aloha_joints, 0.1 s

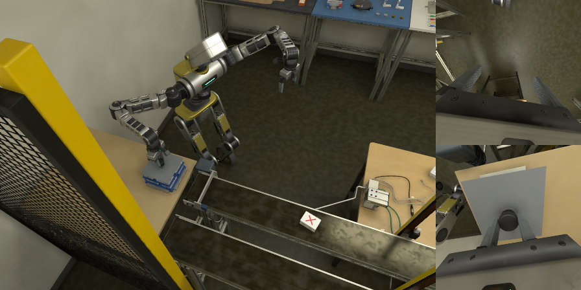R joints 78 118 -73 121 -82 92 -22, 221 -494 113, 0 0 -100, 43 -90 0, 38. L joints 126 50 -105 89 -67 103 -141, 450 279 256, 0 0 -100, 0 100 0, 110. Torso joints 406. Base. Camera 1164 -839 1456, -47 37 -80, 70 71 -8
[2.202, 0.872, -1.838, 1.553, -1.177, 1.800, -2.469, 1.00, 1.359, 2.056, -1.270, 2.108, -1.430, 1.612, -0.379, 0.34, 0.406, 0.000, 0.000, 0.000]

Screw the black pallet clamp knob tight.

[2.199, 0.877, -1.840, 1.562, -1.180, 1.795, -2.467, 1.00, 1.360, 2.060, -1.282, 2.113, -1.437, 1.603, 0.074, 0.27, 0.409, 0.000, 0.000, 0.000]
